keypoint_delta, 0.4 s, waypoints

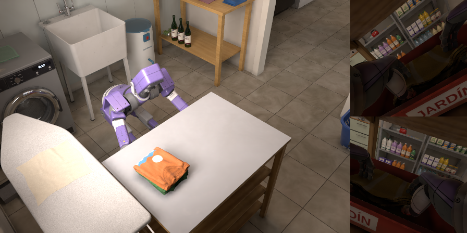R 121 1564 1174, 45 89 -2, 64 -34 -69, 40, tips 15 19 124, 21 74 126, 4 75 125, -13 74 122. L 230 1566 1280, 20 94 -27, -64 33 69, 39, tips 15 -19 124, 21 -73 125, 4 -73 125, -12 -72 122. Base. Camera 2102, -2 67 74, 100 3 0

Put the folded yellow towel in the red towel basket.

R500498499495501507501501500t500498500i500501500m500501500r501502499 L500497500495501506501500499t500501500i500498500m500497500r500496499 B500500500
